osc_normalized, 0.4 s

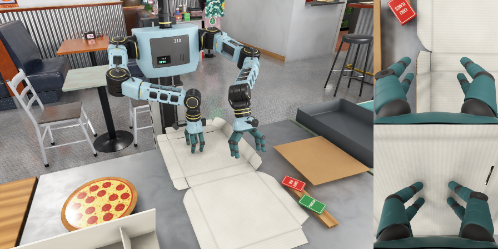R 476 -20 18, 0 0 -100, -100 3 0, 46, tips 18 -31 131, 19 31 132, -19 31 131, -19 -32 131. L 659 129 70, 41 -1 -91, -3 -100 0, 93, tips 19 54 131, 19 -55 131, -19 -54 131, -19 54 131. Base. Camera 1296 -306 622, -83 26 -50, 32 95 -5

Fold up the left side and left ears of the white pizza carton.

[0.000, 0.000, 0.000, 0.000, 0.000, 0.000, 0.11, 0.000, 0.000, 0.000, 0.000, 0.000, 0.000, 0.000, 0.001, -0.007, 0.000, 0.000, 0.000, 0.148, -0.035, -0.138, 0.000, -0.099, 0.001, -0.66, 0.000, 0.000, 0.000, 0.000, 0.000, 0.000, 0.000, 0.000, 0.000, 0.000, 0.000, 0.000, 0.000, 0.000, 0.000]
